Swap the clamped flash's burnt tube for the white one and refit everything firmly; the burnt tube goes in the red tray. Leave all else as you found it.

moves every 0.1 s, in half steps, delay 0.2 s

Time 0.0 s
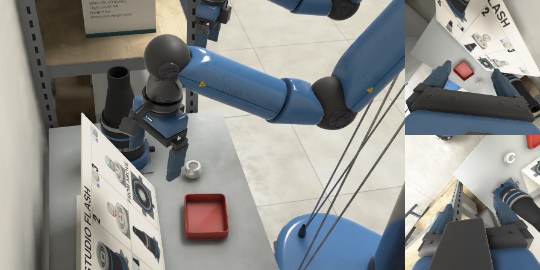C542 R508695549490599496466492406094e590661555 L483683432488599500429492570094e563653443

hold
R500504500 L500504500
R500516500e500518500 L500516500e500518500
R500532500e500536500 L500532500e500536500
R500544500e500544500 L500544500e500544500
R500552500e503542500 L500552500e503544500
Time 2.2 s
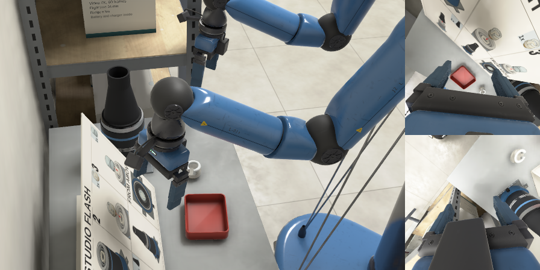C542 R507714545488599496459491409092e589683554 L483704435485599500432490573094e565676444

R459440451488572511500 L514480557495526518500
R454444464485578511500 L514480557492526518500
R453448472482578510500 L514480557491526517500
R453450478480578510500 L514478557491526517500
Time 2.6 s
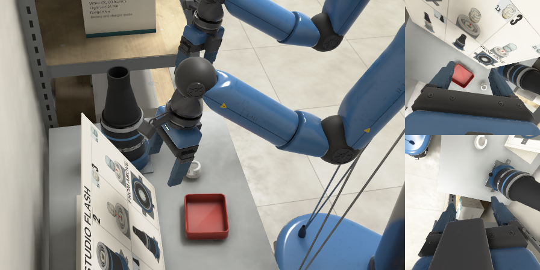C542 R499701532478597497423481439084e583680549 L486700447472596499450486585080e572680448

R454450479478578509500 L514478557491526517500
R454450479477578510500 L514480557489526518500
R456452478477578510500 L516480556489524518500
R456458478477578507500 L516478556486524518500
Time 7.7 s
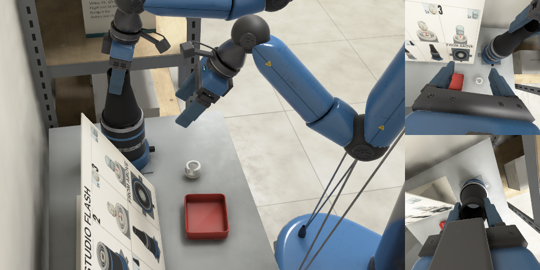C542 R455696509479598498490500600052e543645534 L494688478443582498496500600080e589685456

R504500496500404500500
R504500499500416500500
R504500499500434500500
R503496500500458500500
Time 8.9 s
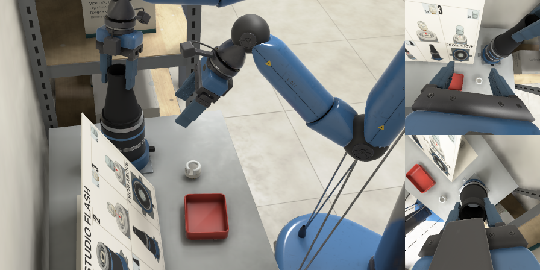C542 R456695508492598481407500536052e539638538 L494688478443582498496500600080e589685456

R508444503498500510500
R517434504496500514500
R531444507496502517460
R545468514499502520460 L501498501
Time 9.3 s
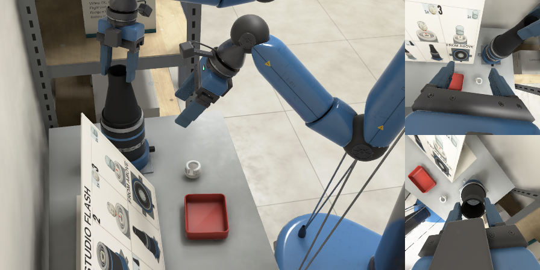C542 R457688508488597480407497536055e541643539 L493689478443582498496500600080e589685456

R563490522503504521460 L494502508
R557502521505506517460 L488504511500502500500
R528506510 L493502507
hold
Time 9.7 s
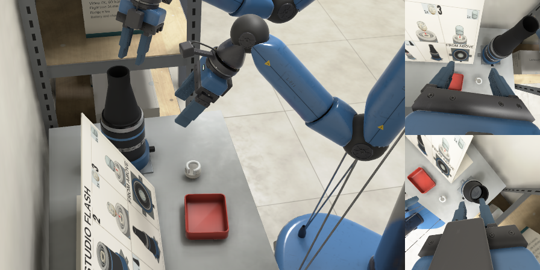C542 R466679512473594479409482538026e552658541 L493689478443582498496500600080e589685456

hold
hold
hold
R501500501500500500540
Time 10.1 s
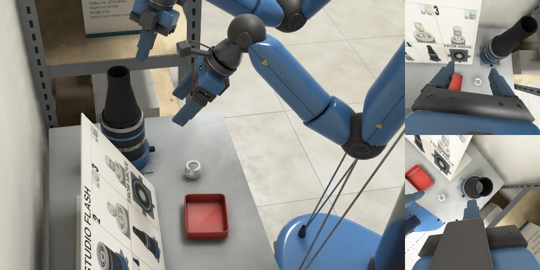C542 R470680513470593481411479540000e556662541 L492689479443582499497500600080e588685457

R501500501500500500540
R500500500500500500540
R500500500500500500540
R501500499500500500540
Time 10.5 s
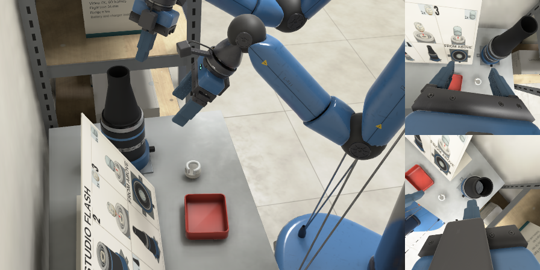C542 R470680513470593481411479539000e556662541 L492689479443582499497500600080e588685457

R499500499500500500540
R492500497500500497540
R483500496500498492531
R474500492501498486500
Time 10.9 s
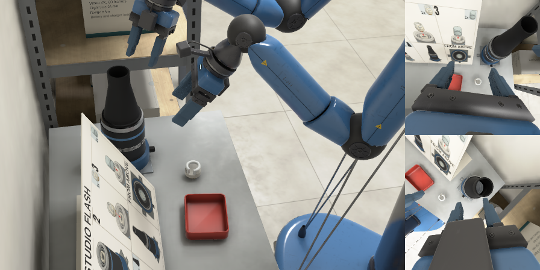C542 R470680513470593481410479539055e556662541 L492689479443582499497500600080e588685457

R465502488501498483500
R462504488500498482500
R464504490500496482500
R468510491499496484500
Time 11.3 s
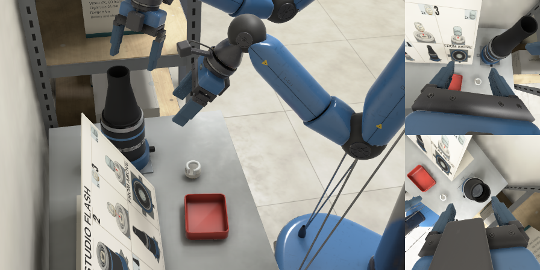C542 R464681511479596481408488538086e549654540 L492689479443582499497500600080e588685457

R476518492501498489500
R486534494500500494500
R496544496
R500546497
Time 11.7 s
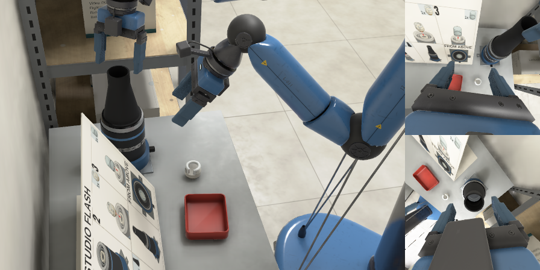C542 R457684509492598480407500536086e539638538 L492689479443582499497500600080e588685457

R500542497
R500532500
R500520500
R500510500
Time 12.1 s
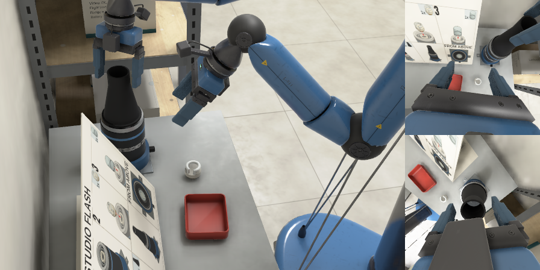C542 R456694508493598480407500536086e538637538 L492689479443582499497500600080e588685457

hold
hold
hold
hold
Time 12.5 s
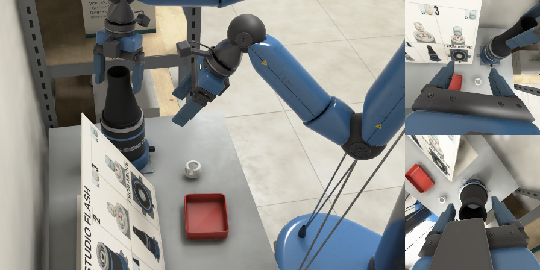C542 R456697508493598480407500536086e538638538 L492689479443582499497500600080e588685457

R500498500500500500460
R500498500500500500460
R500500500500500500460
hold
R500498500500500500460
R500498500500500500460
R500498500500500500490
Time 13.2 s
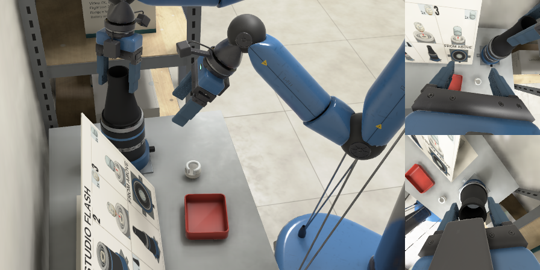C542 R456697508493598480407500536062e538637538 L492689479443582499497500600080e588685457

R500498500500500500490
R500498500500498500490
R500498500500494500500
R500496500500488500500
R500492500500490500500
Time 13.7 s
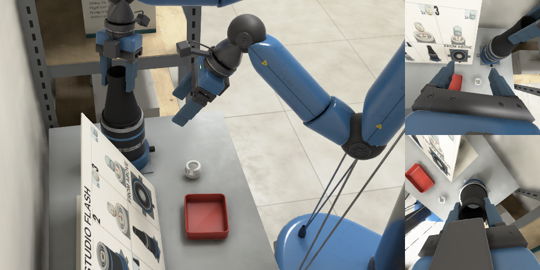C542 R456697508493598480406500535053e538637538 L492689479443582499497500600080e588685457

R500488500499490501500
hold
hold
R501490501500496500500
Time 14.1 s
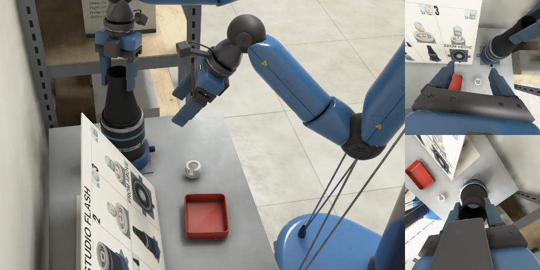C542 R456696508494598480405500530053e538636538 L492689479443582499497500600080e588685457

R503498500
R501500499500502500500
R501496499500506500500
R501492501500508500500
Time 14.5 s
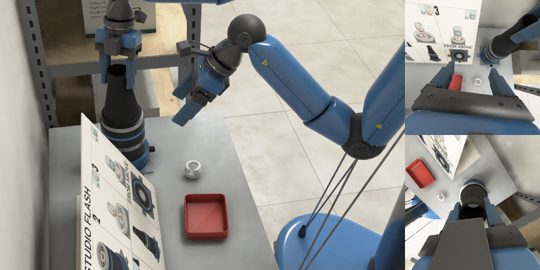C542 R456695508494598480404500529052e538636538 L492689479443582499497500600080e588685457

R503484503499508501500
R506476503497510503500
R508454503497506508500
R515434505496502514500
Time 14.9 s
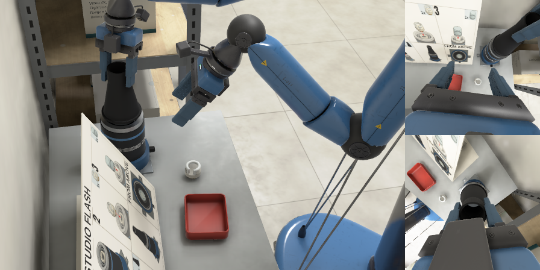C542 R456693508492598479406500534052e539638538 L492689479443582499497500600080e588685457

R526438508496502517500
R538458512498502518500 L501500501
R557482519502504520500 L493502507500502500500
R575500527504506523500 L482504516
